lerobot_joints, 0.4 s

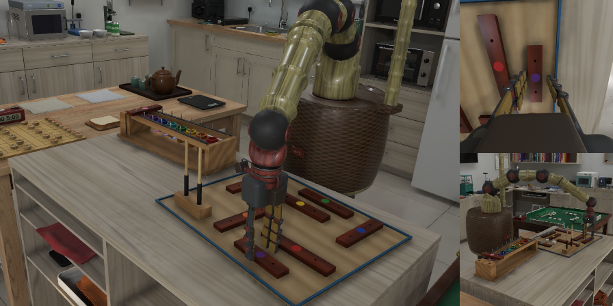R joints -27 62 16 44 0 58 -62, 742 368 41, -1 -1 -100, 100 -1 -1, 48. Torso joints 266. Base. Camera 1350 945 607, -61 -70 -38, -76 64 5
{"j1.pos": -27.3, "j2.pos": 61.6, "j3.pos": 16.5, "j4.pos": 44.0, "j5.pos": -0.1, "j6.pos": 58.2, "j7.pos": -62.1, "grip.pos": 36, "t1.pos": 266.3, "forward.pos": 0.0, "left.pos": 0.0, "turn_left.pos": 0.0}

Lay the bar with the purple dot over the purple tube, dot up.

{"j1.pos": -27.3, "j2.pos": 61.9, "j3.pos": 16.7, "j4.pos": 44.0, "j5.pos": 0.0, "j6.pos": 57.5, "j7.pos": -62.1, "grip.pos": 36, "t1.pos": 266.4, "forward.pos": 0.0, "left.pos": 0.0, "turn_left.pos": 0.0}
